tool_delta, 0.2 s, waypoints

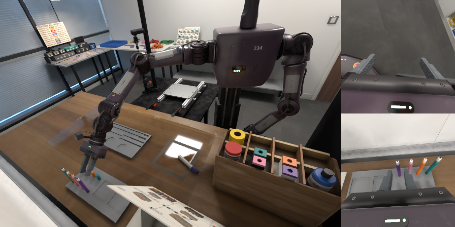R -419 554 383, -37 64 -67, -88 0 48, 28. L 622 961 834, 68 72 14, 54 -36 -77, 110. Base. Camera 1576, -6 60 80, 100 10 0

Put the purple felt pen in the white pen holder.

R501500506 B500500500
